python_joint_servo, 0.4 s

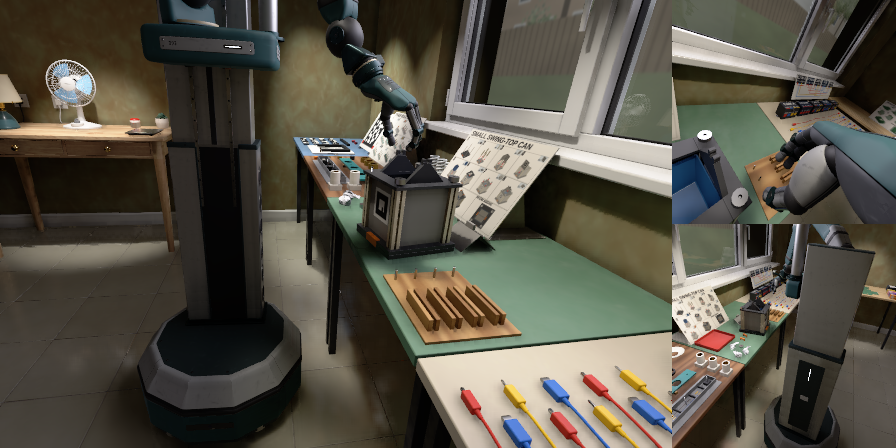R joints -56 47 116 -23 26, 340 472 991, -16 23 -96, 81 59 0, 37, tips 15 21 124, 24 73 126, 6 73 125. Torso joints 829. Base. Camera 1081 244 1095, -92 12 -36, 11 99 5
arm.servo_j([-0.984, 0.826, 2.019, -0.408, 0.454])
arm.gripper.move(0.037)
arm.move_thumb(0.015, 0.021, 0.124)
arm.move_index(0.024, 0.073, 0.126)
arm.move_middle(0.006, 0.073, 0.125)
torso.move(0.829)
base.move(0.000, 0.000, 0.000)

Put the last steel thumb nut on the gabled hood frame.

arm.servo_j([-0.985, 0.826, 2.020, -0.408, 0.454])
arm.move_thumb(0.016, 0.022, 0.124)
base.move(-0.107, 0.000, 0.001)
